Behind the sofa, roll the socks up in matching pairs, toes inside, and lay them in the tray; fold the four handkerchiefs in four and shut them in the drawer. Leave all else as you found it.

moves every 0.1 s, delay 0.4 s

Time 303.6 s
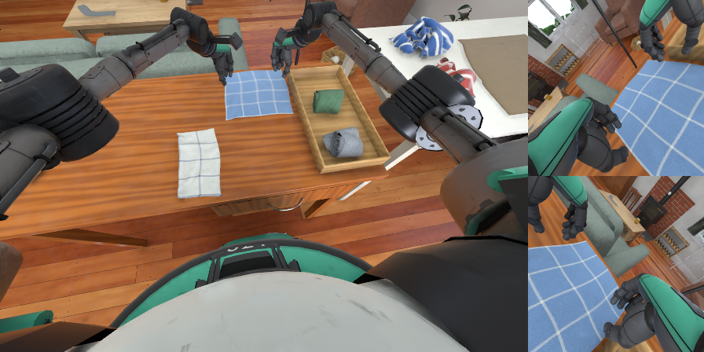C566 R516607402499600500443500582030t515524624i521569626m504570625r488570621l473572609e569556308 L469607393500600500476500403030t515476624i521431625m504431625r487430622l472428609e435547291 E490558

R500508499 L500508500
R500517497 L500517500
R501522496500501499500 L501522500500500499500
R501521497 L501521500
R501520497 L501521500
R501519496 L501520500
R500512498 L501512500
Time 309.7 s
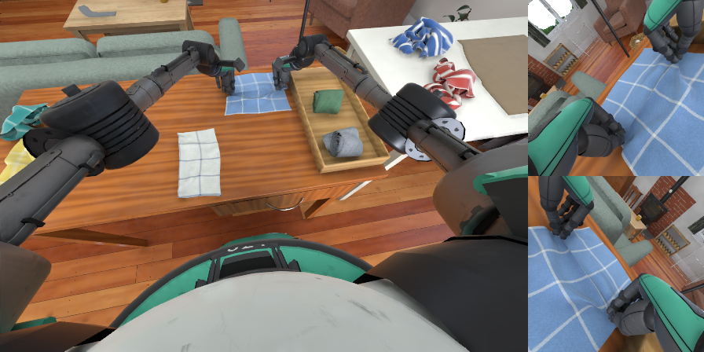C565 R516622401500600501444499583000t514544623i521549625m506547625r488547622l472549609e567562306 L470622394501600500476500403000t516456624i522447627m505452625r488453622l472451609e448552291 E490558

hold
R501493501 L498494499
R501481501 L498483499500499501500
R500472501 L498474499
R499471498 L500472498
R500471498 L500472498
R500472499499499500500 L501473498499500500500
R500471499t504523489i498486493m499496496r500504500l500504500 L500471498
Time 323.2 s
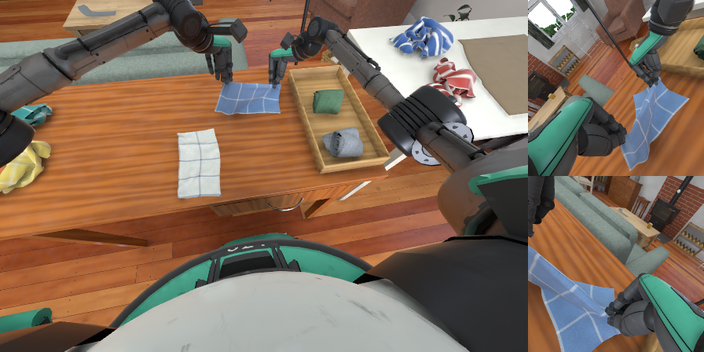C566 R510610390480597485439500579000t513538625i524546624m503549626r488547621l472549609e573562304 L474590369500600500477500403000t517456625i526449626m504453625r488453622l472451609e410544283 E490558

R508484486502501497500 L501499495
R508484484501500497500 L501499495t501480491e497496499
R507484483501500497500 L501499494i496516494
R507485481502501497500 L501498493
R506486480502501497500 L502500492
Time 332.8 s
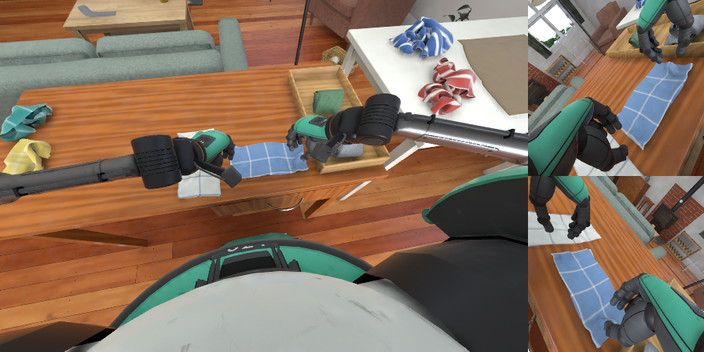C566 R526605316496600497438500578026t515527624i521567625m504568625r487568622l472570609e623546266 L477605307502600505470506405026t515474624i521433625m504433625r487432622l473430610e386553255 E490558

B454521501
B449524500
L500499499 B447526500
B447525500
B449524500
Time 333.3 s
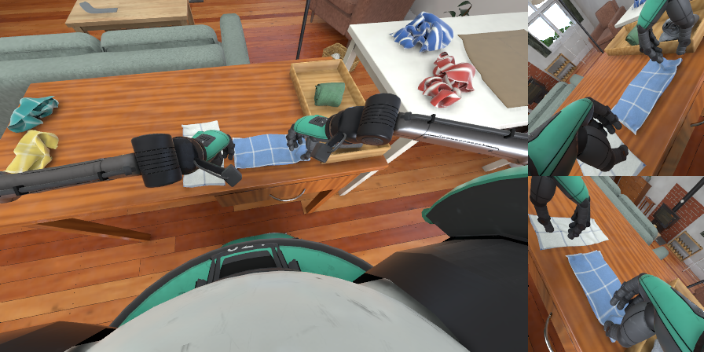C566 R526605315496600496438500578026t515527624i521567625m504568625r487568622l472570609e622546263 L477605306502600505470505405026t515474624i521433625m504433625r487432622l473430610e386553251 E490558

B455521500
B463518500
B473513500
R500501503499500500500 B484508500
hold
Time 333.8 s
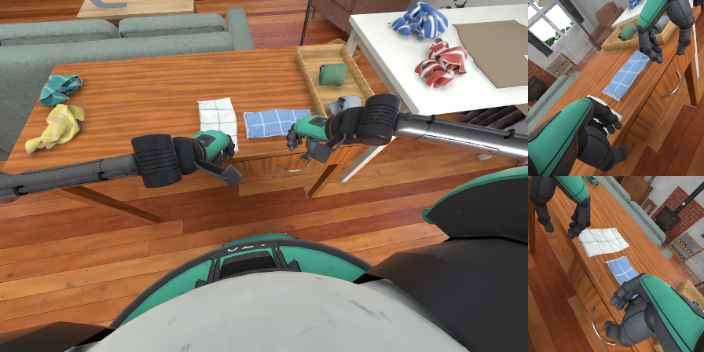C565 R526604316496600497438500578026t515527624i521567625m504568625r487568622l472570609e623546266 L477605307502600505470506405026t515474624i521433625m504433625r487432622l473430610e387553255 E490558

hold
R501501503
hold
hold
hold
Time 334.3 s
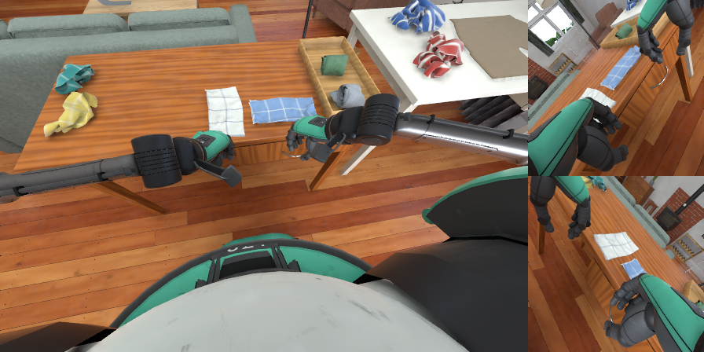C565 R526604316496600497438500578026t515527624i521567625m504568625r487568622l472570609e623546267 L477604307502600506470506405026t515474624i521433625m504433625r487432622l473430610e387553256 E490558

hold
hold
R511511505506504502500 L499498506499497500500
R521521509511508505500 L497497511498494501500
R525526509513509506500 L497496514498493501500
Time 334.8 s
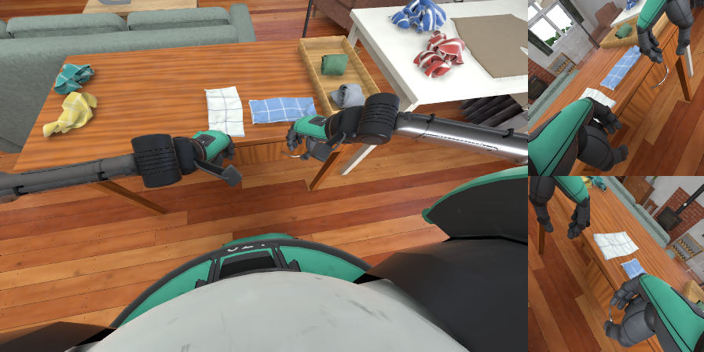C565 R526604316496600497438500578026t515527624i521567625m504568625r487568622l472570609e623546267 L477605307502600505470506405026t515474624i521433625m504433625r487432622l473430610e387553255 E490558

R523527509514509506500 L497496515498493501500
R519527508514509506500 L497496516498493501500
R516527508514508506500 L496496517498493501500
R513526508515506506500 L495496518499493501500
R510525509516504507500 L495497518499494500500
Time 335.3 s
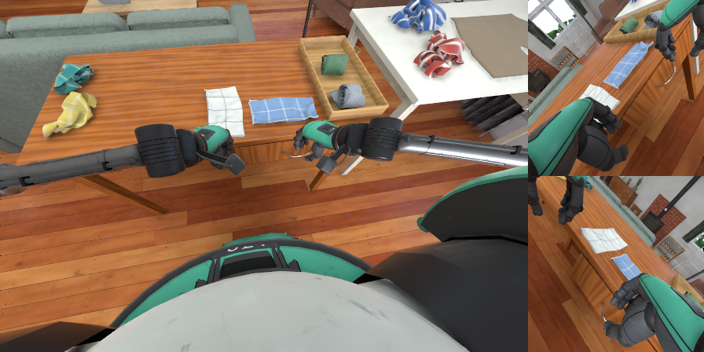C566 R533612320491599510446487583026t515527624i521567625m504568625r487568622l472570609e625540261 L476604311501600503476503403026t515474624i521433625m504433625r487432622l473430610e388553258 E490558

R508525508516502508500 L494497518500495500500
R508526508516501508500 L494496520500495500500
R507526508516500507500 L493496521500495500500e504495507
R506525508516500507500 L493497521500495500500e504495507
R504525507516501507500 L492497522501495500500e505497507
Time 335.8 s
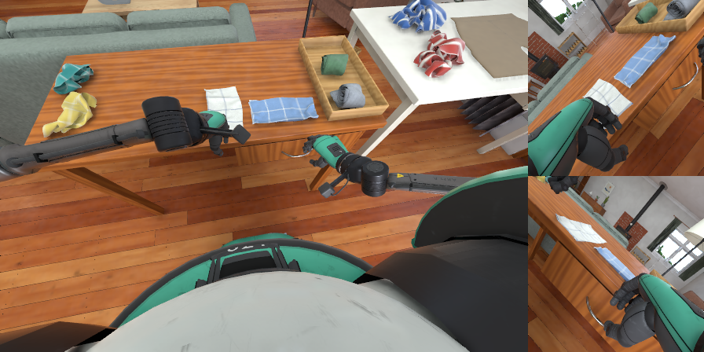C566 R541625325482591537460459582026t515527624i521567625m504568625r487568622l472570609e625545258 L474602319500600500489500401026t515474624i521433625m504433625r487432622l473430610e391553262 E490558

R502523506515501507500 L493497521501495500500
R500514503510500505500 L495497513
L498499505500499500500
hold
L500500499
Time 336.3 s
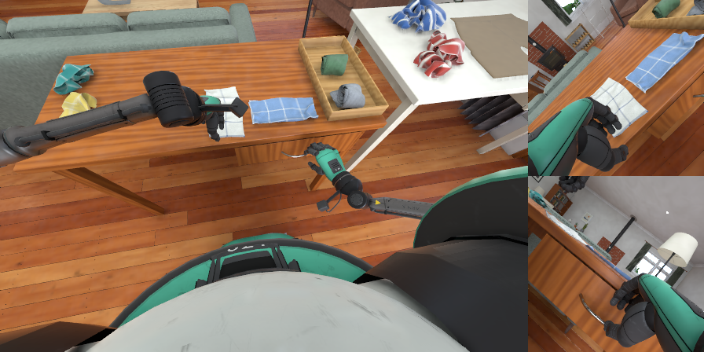C566 R544639330471574561468433567026t515527624i521567625m504568625r487568622l472570609e620563253 L470600331500600500498500400026t515474624i521433625m504433625r487432622l473430610e393551266 E490558

hold
hold
R497503506
R493505511
R492506513
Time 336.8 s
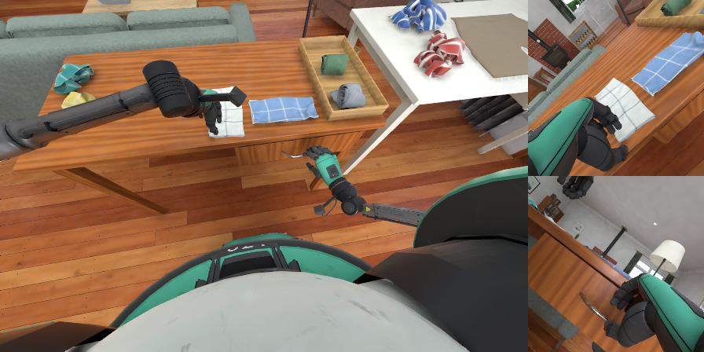C566 R544642331468567567472426561026t515527624i521567625m504568625r487568622l472570609e617568253 L469600334500600500501500400026t515474624i521433625m504433625r487432622l473430610e394551267 E490558

R493506511
R495504507
hold
hold
hold
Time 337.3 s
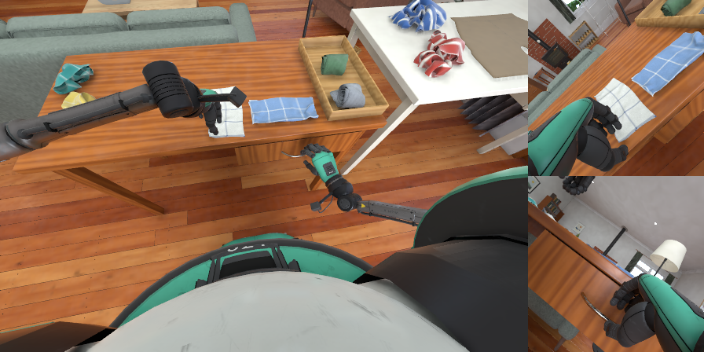C566 R541644335468567567471426561026t515527624i521567625m504568625r487568622l472570609e615572253 L469600334500600500501500400026t515474624i521433625m504433625r487432622l473430610e394551267 E490558

R500500501
R499502502
R498503504
R498504504
R498504504
R498504503
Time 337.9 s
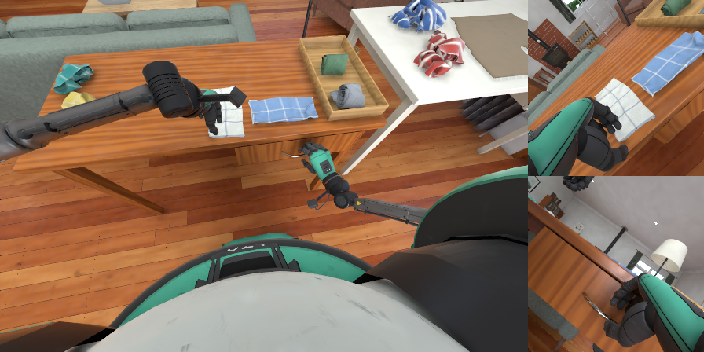C566 R540645337468567567471426561026t515527624i521567625m504568625r487568622l472570609e613573254 L469600334500600500500500400026t515474624i521433625m504433625r487432622l473430610e394551267 E490558

R499504503
R499504503
R498503504
R498503504
hold
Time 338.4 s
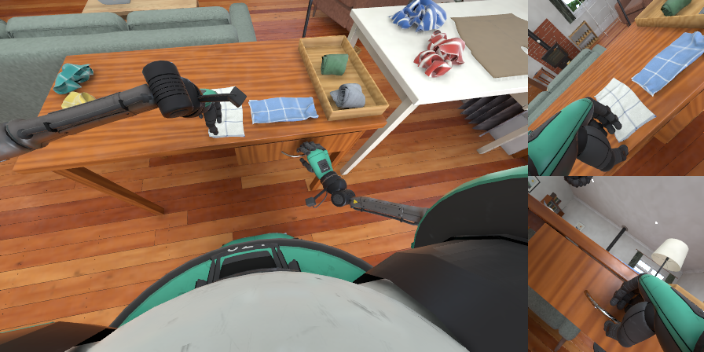C566 R539647338468567567472426561026t515527624i521567625m504568625r487568622l472570609e611576255 L469600334500600500501500400026t515474624i521433625m504433625r487432622l473430610e394551267 E490558

R499501502
hold
Rm499501501r500501500
Rt500501500i500498500m499500501r500498500l500498500
Rt500504500i500495500m500497501r500495500l500495500
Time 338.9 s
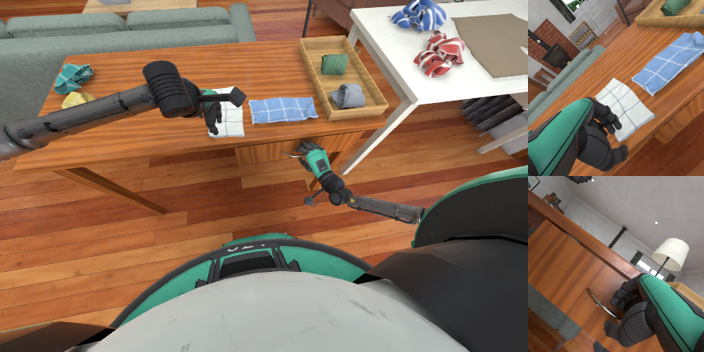C566 R538649340468567567472426560025t515527624i521567625m504567625r487567622l472570609e610577256 L469600334500600500500500400026t515474624i521433625m504433625r487432622l473430610e394551267 E490558

Rm500496500l500495500
Rt500504500i500495500m500495500r500495500l500494500
Rt500503500i500495500m500495500r500495500l500494500
Rt500503500i500495500m500496500r500495500l500494500
Rt500503500i500495500m500495500r500495500l500494500
Rt500504500i500494500m500495500r500495500l500494500
Rt500504500i500499500m500495500r500495500l500494500
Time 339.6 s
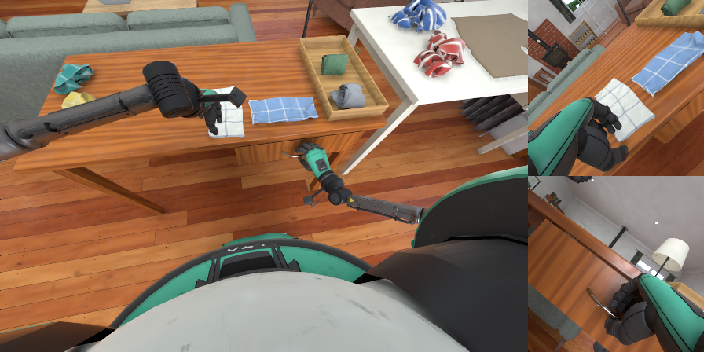C566 R538649340468567567472426560017t515530624i521562625m504562625r487562622l472564609e610577256 L469600334500600500500500400026t515474624i521433625m504433625r487432622l473430610e394551267 E490558

Rt500504500m500495500r500495500
Rt500504499i500494498m500499499r500495500l501496500
Rt501515495i499487496m500497498
Rt503526489i499481493m501494496
Rt503530486i499480491m501492496
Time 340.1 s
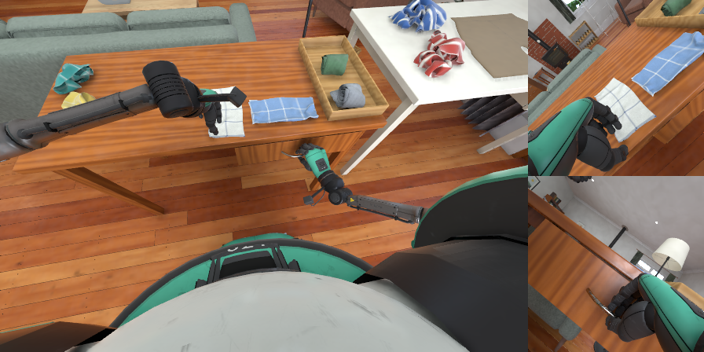C566 R538649340468567567472426561006t516534624i521557626m504555625r487554622l472555610e610577256 L469600334500600500500500400026t515474624i521433625m504433625r487432622l473430610e394551267 E490558

Rt503530486i498479491m501491496r501494497
Ri499478491l500499500
hold
Rr501496498
hold
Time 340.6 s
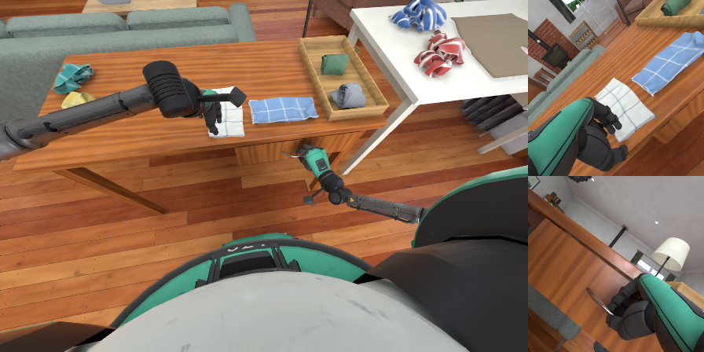C566 R538649340468567567471426561002t516537624i521556626m504553625r487550622l473551610e610577256 L469600334500600500500500400026t515474624i521433625m504433625r487432622l473430610e394551266 E490558

hold
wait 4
R501498496
R502498490
R502499485
R503499482
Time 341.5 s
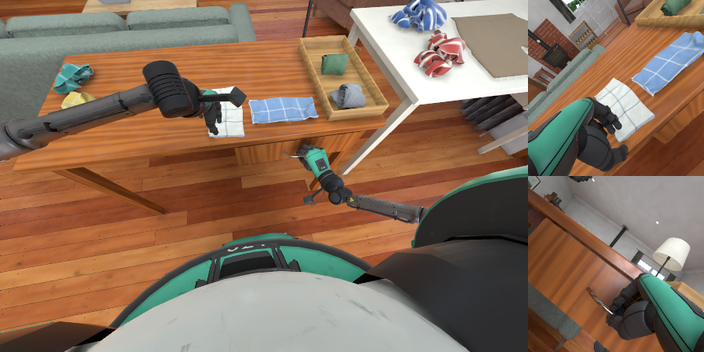C566 R538649340468567567471426561001t516538624i518555626m505552625r487549622l473550610e609577256 L469600334500600500500500400026t515474624i521433625m504433625r487432622l473430610e394551266 E490558

R503498482
R503498484
R502498485
R502499485
R503499485
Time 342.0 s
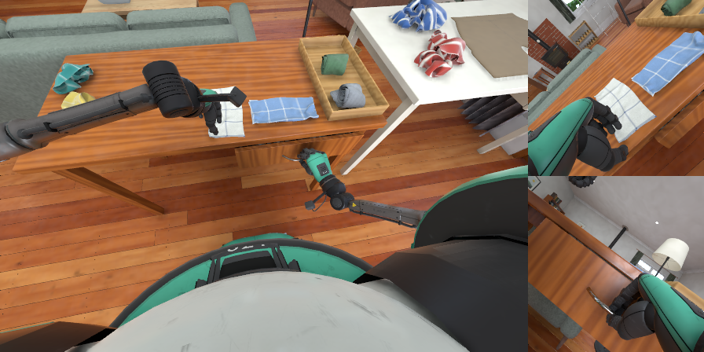C566 R539649335468567567471426561001t516538624i518555626m505552625r487549622l473550610e611576254 L469600334500600500500500400026t515474624i521433625m504433625r487432622l473430610e394551266 E490558

R503499484
R503499484
R502499485
R502499485
R503499485
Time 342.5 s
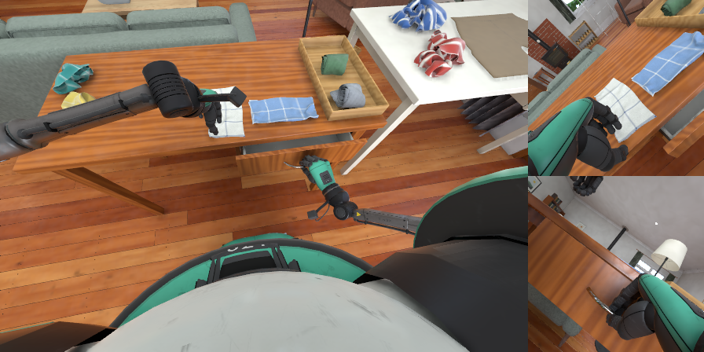C566 R540649328468567567471426561000t516538624i518555626m505552625r487549622l473550610e613574251 L469600334500600500500500400026t515474624i521433625m504433625r487432622l473430610e394551266 E490558

R503499484
R502499484
R502499484
R503499485
R503499485
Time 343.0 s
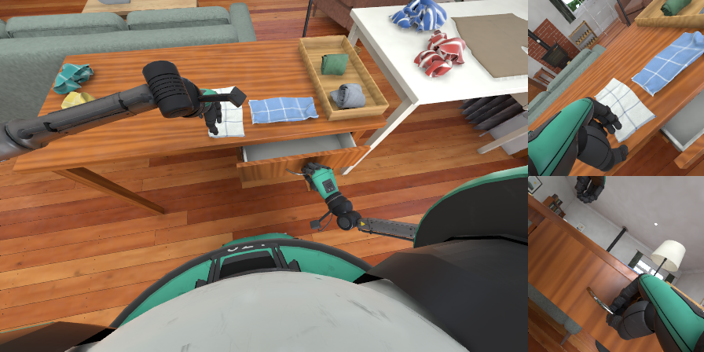C566 R542649321468567567471426561000t516538624i518555626m505552625r487549621l473550610e615572249 L469600334500600500500500400026t515474624i521433625m504433625r487432622l473430610e394551266 E490558

R502498485
R502498484
R503498484
R503498484
R502498485
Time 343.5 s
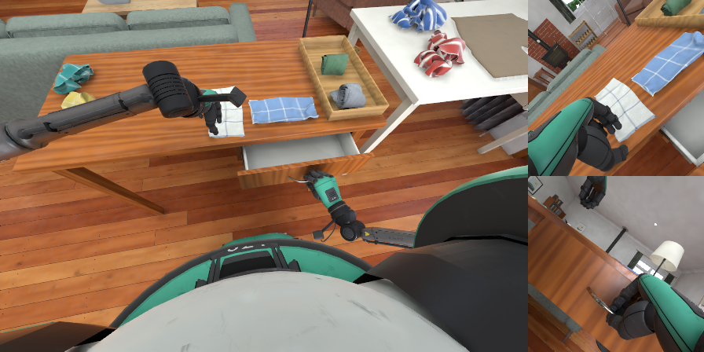C566 R543649313468567567471426561000t516538624i518554626m505551625r488548621l473550610e616571247 L469600334500600500500500400026t515474624i521433625m504433625r487432622l473430610e394551266 E490558

R502498485
R503498485
R503498484
R502498485
R502499485
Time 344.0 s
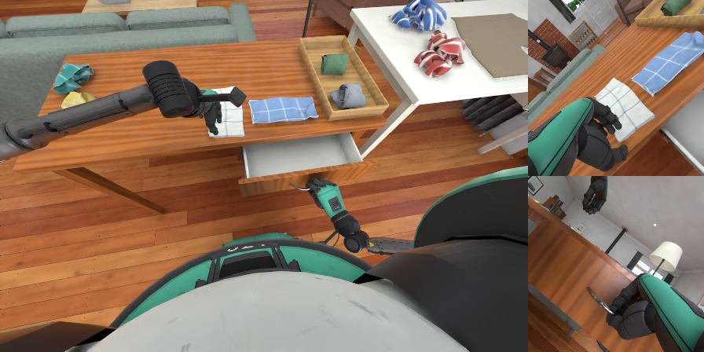C566 R544649306468567567472426561000t516538624i518554626m505551624r488548621l473550610e618569245 L469600334500600500500500400026t515474624i521433625m504433625r487432622l473430610e394551266 E490558

R503499484
R502498486
R501498492i501481491l500498499
hold
hold
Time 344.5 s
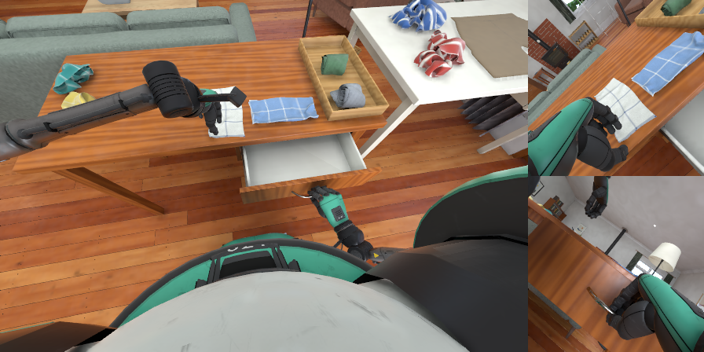C566 R546649299468567567472426561000t517539624i518554626m505551624r488548621l473550610e618568243 L469600334500600500500500400026t515474624i521433625m504433625r487432622l473430610e394551266 E490558

hold
R500498498500500500500
R500498495
R500498493
R501498492
R501498493
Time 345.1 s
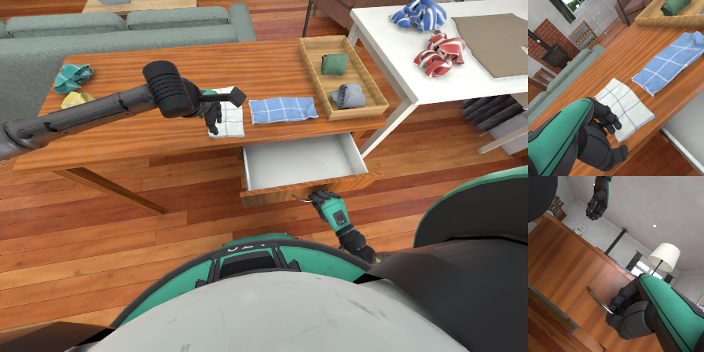C566 R546649296469567567471426561000t517538624i522553626m505550624r488547621l474549609e619568242 L469600334500600500500500400026t515474624i521433625m504433625r487432622l473430610e394551266 E490558

R501498493
R501498493
R501498492
R501498492
R501498493
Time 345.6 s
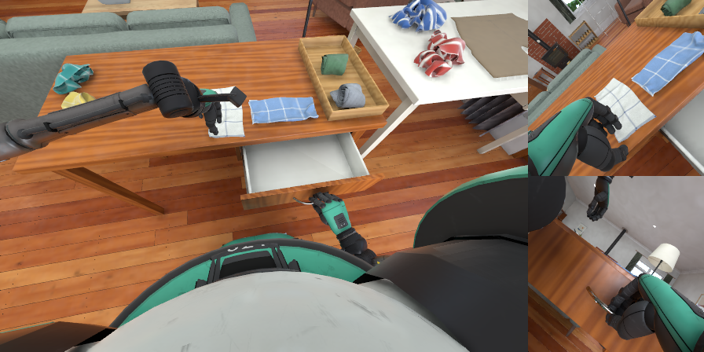C566 R547649294469567567471426561000t518538624i522553626m505550624r488547621l474549609e619567242 L469600334500600500500500400026t515474624i521433625m504433625r487432622l473430610e394551266 E490558

R501498493
R501498493
R501498492
R501498492
R501498492
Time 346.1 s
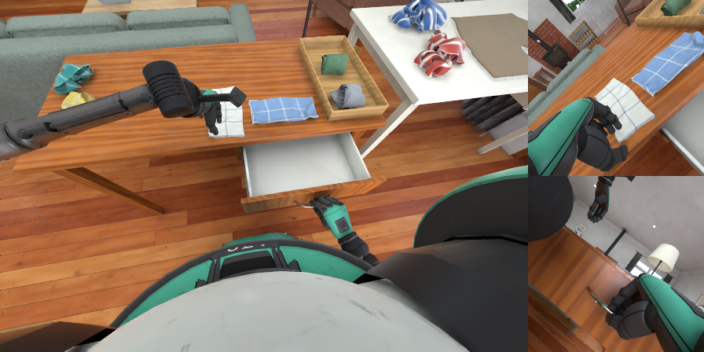C566 R547649291469567567471426561000t518538624i522553626m505550624r488547621l474549609e619567241 L469600334500600500500500400026t515474624i521433625m504433625r487432622l473430610e394551266 E490558

R501498493
R501498493
R501498493
R501498492
R501498492
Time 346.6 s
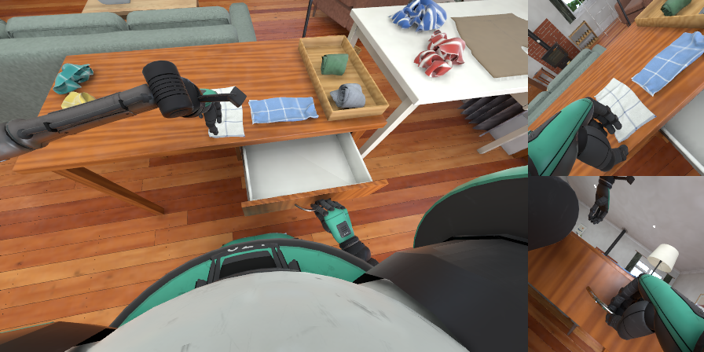C566 R548649288469567567471426561000t518538624i522553626m505550624r488547621l474549609e619567240 L469600334500600500500500400026t515474624i521433625m504433625r487432622l473430610e394551266 E490558

R501498493
R501499493
R501499493
R501498492
R501498492
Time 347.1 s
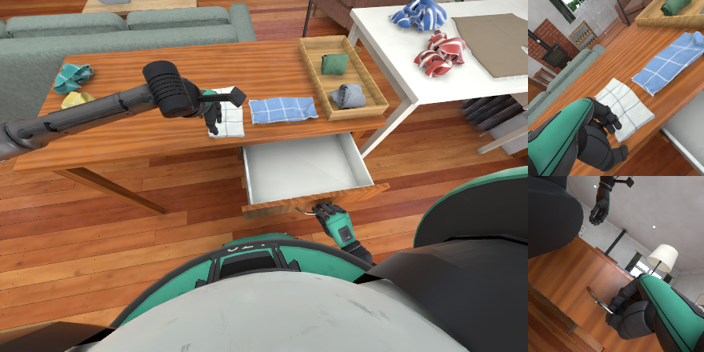C566 R548649285469567567471426561000t518538624i522553626m505550624r488547621l474549609e619566239 L469600334500600500500500400026t515474624i521433625m504433625r487432622l473430610e394551266 E490558

R501498492
R501499493t501529486m500496498
R501498493
R501498492
R501498492
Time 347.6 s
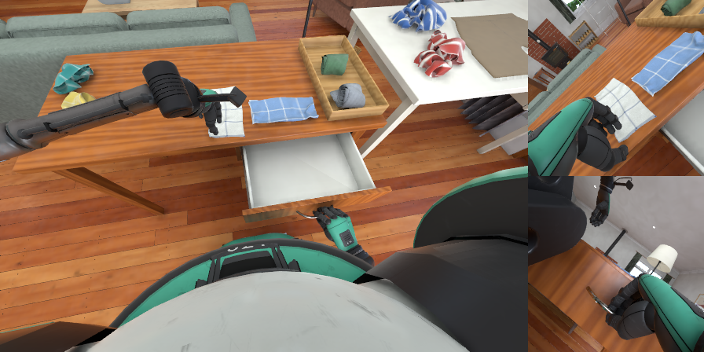C566 R549649282469567567471426561000t518538624i522553626m505550624r488547621l474549609e619566239 L469600334500600500500500400026t515474624i521433625m504433625r487432622l473430610e394551266 E490558

R501499492
R501499493
R501498492
R501498492
R501498493
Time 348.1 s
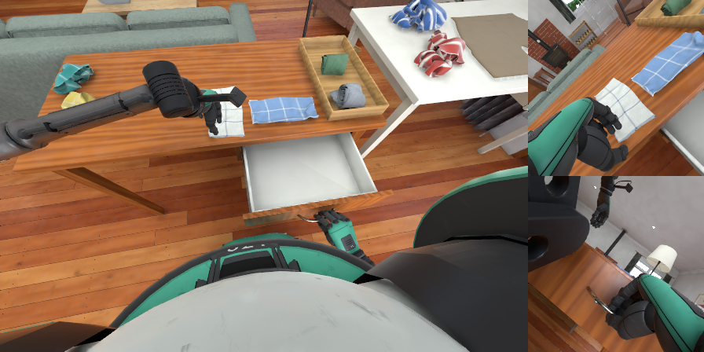C566 R549649279469567568471426561000t518538624i522553626m505550624r488547621l474549609e620566238 L469600334500600500500500400026t515474624i521433625m504433625r487432622l473430610e394551266 E490558

R501499493
R501499493
R501498492
R501498492
R501499492
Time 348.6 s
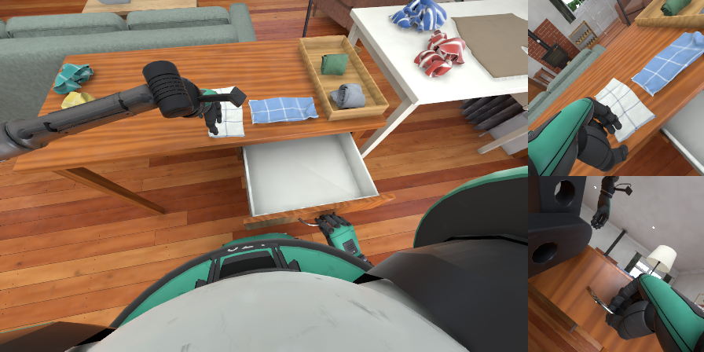C566 R550649276469567567471426561000t518538624i522553626m505550624r488547621l474549609e620566237 L469600334500600500500500400026t515474624i521433625m504433625r487432622l473430610e394551266 E490558

R501499494
hold
R500498497
hold
hold
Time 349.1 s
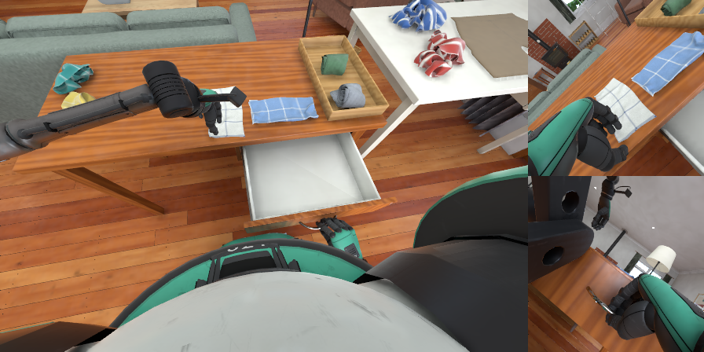C566 R550649273469567568471426560000t518538624i522553626m505550624r488547621l473549609e619566236 L469600334500600500500500400026t515474624i521433625m504433625r487432622l473430610e394551266 E490558

hold
R500499498t500517493i499490496m500498498r500499500l500499500
Rt500502500i500499500m500499500r500499500l500499500
R500499497t500499500i500501500m500501500r500501500l500501500
R500499497t500499500i500501500m500501500r500502500l501501499
R501499497t500499499i500501499m500502499r500503500l500504500
R501499497t500498499i500502499m500502499r500503500l499504500
R501500497t499492500i500511500m500511501r500509500l499510500
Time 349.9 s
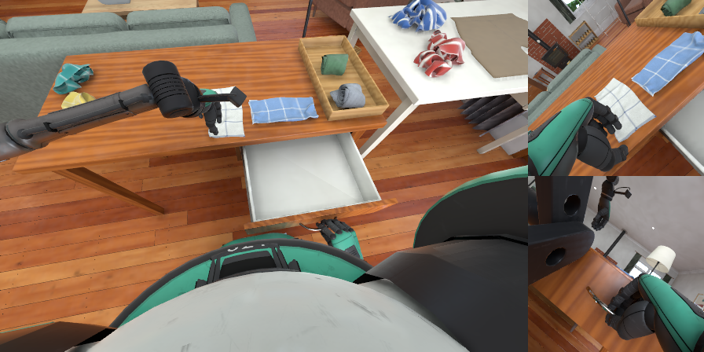C566 R551649272469567568471426560000t518537624i522554626m505550624r488547621l474549609e620566236 L469600334500600500500500400026t515474624i521433625m504433625r487432622l473430610e394551266 E490558

R501500497t498488500i500514499m500512500r500518501l499516500
R500500498t498492501i499512499m500516500r500515500
R500500499t499497500i499504499m499507500r500509500l499510500
Ri499498500r500503500
Rm499500501
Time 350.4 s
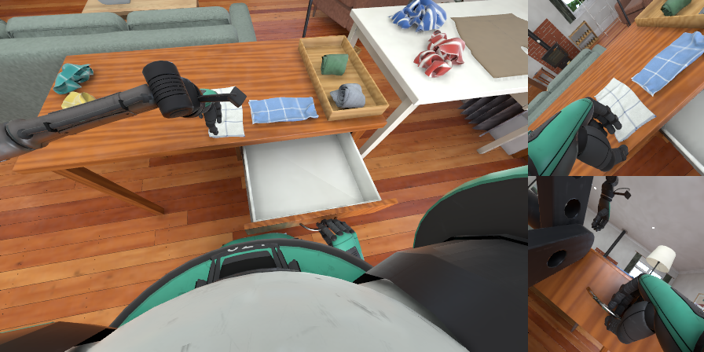C566 R551649271469567567472426561014t517531624i522562626m505558625r488555621l473557609e620566236 L469600334500600500500500400026t515474624i521433625m504433625r487432622l473430610e394551267 E490558

hold
Rm500500501
R501497499t499497500i500504500m500505501r500504500l500504500 Lt500503500i500497500m500497500r500496500l500497500
R505486491 L500499502t500504500i500496500m500496500l500496500
R510473484501501500500m500505500 L499499504
R511460489503501501500m500501499 L499499504
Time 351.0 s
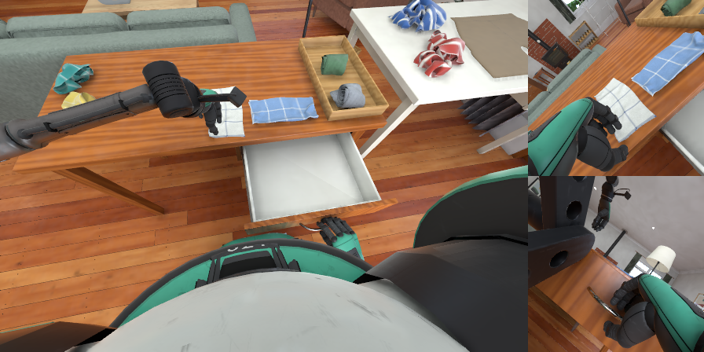C566 R551649270469567567472426561026t516526624i521567625m504567625r488568622l472570609e620566236 L469600334500600500500500400026t515474624i521433625m504433625r487432622l473430610e394551267 E490558

R509452500505502502500 L499500503500499500500
R507453507506503503500m500499500 L500500503
R504460511506503503500 L500500503500499500500
R500472517502503501500 L499499503500499500500
R497482525498503500500 L499499504500498500500
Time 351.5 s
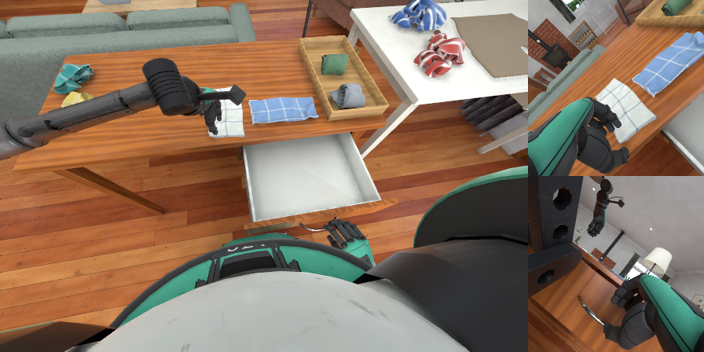C566 R554639266469566569472425560034t515523624i521571625m504572625r488572622l472573609e623558238 L469600335500600500500500400034t515478624i521429625m504429625r487429622l473427610e394551267 E490558

R493488535496502499500 L499500505
R491491543495502498500 L500500505
R490492551495502498500 L499500506500499500500
R490492554495503498500 L499499506
R491492553495503498500 L499499506500499500500
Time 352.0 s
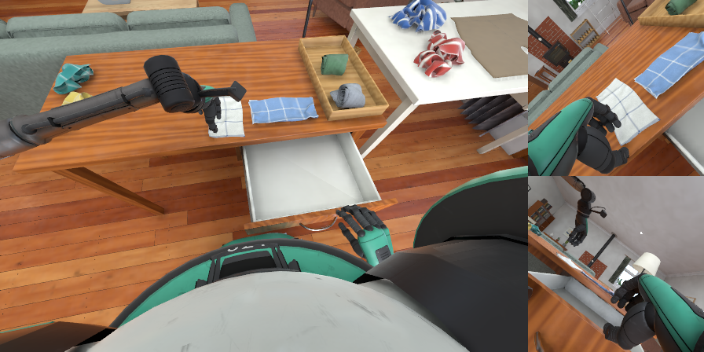C566 R556621274472562573477422558033t515523624i521571625m504571625r488572622l472574609e627546245 L468600337500600500503500400034t515478624i521429625m504429625r487429622l473426610e395551268 E490558

R491492550494502498500 L499499507501499500500
R491491546491499496500 L498500508501498500500
R492490544488496494500 L499500509
R492488542486494493500 L499500510500499500500
R491488541485494493500 L499499511500499500500
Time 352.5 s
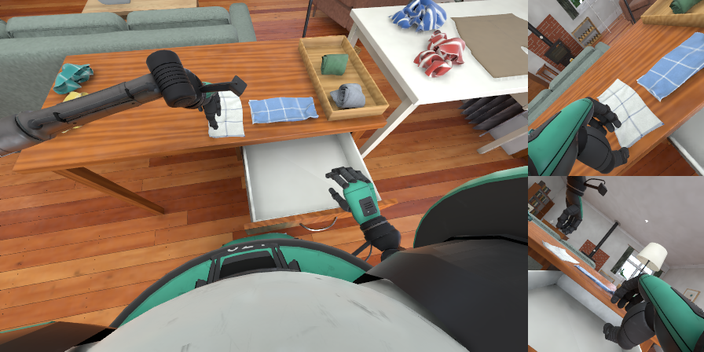C566 R552617297476569568477428565033t515523624i521571625m504571625r488572622l472574609e627540253 L468600340500600500504500400034t515478624i521429625m504429625r487429622l473426610e396551269 E490558

R491488538486494494500 L499499511
R490489535486494494500 L500499511500499500500
R491490531488494495500 L500500511
R492491526489495496500 L500500510500499500500
R494492524490495496500 L500500509500499500500e504496505
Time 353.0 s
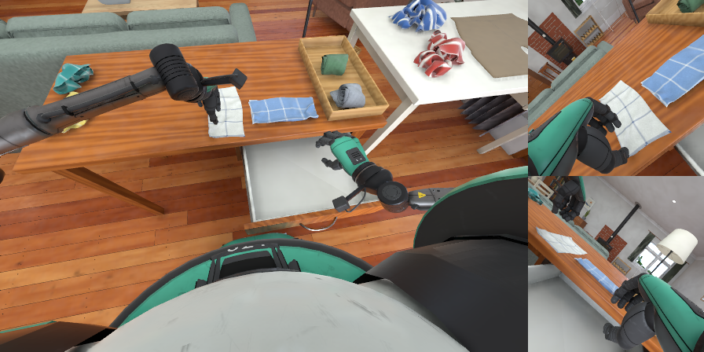C566 R547613323481585549466447578033t515523624i521571625m504571625r488572622l472574609e627531258 L467600345500600500507500400034t515478624i521429625m504429625r487429622l473426610e398552271 E490558

R492493523492491495500 L500500509
R491493523494487495500e492523513 L499500510500498500500
R491494522495485495500 L499501512
R491494521495485495500 L499502512
R490495518495484496500 L499503512501499500500
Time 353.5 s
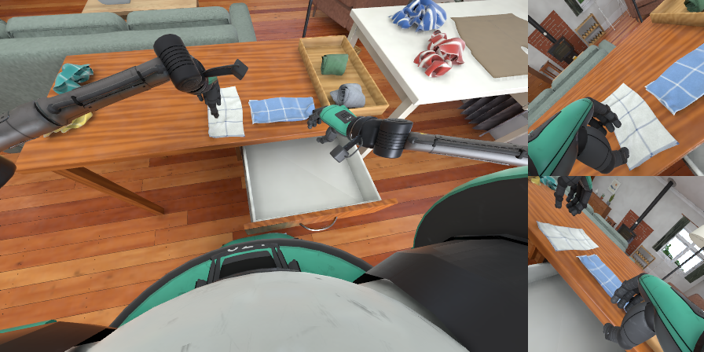C566 R542609338486595527453469583033t515523624i521571625m504571625r488572622l472574609e626539259 L467600351500600500509500400034t515478624i521429625m504429625r487429622l473426610e401551274 E490558

R489495516496484496500 L499503512501498500500
R489496516496484495500 L499503511
R489496516496484495500 L499504511500499500500
R489497516496483495500 L499505511500498500500
R489498515496484496500 L500504511
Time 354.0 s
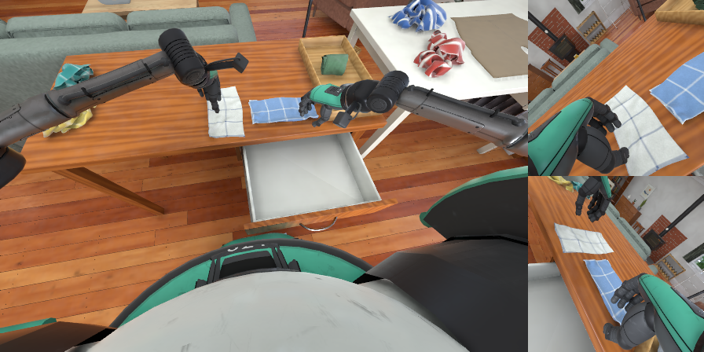C566 R537606348489599513431483570033t515523624i521571625m504571625r488572622l472574609e621550268 L466601357500600500511500401034t515478624i521429625m504429625r487429622l473426610e404551276 E490558

R490498516497484496500 L499504511
R490499516498483497500 L500504510500499500500
R490501516499483498500 L500505509
R490502516500483499500 L500505509501499500500
R490503516501483499500 L500505509501499500500
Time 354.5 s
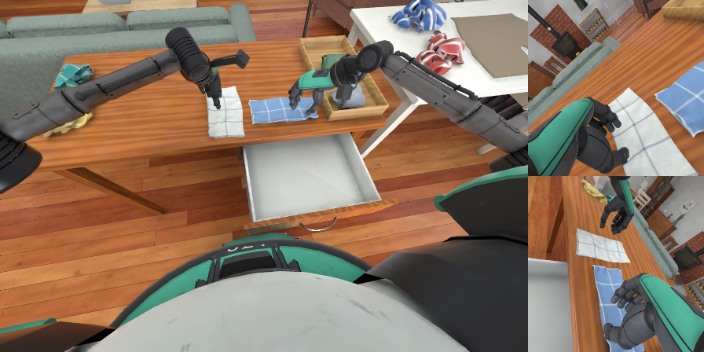C566 R532605356495600504413493549033t515523624i521571625m504571625r488572622l472574609e610559281 L466603362500600500514500401034t515478624i521429625m504429625r487429622l473426610e407552278 E490558

R490504516501483499500 L500506509500498500500
R490505515500483499500 L500506509
R490506515500483499500 L500506508
R489506515500483499500 L501506508501499500500
R490506514501484499500 L501506507
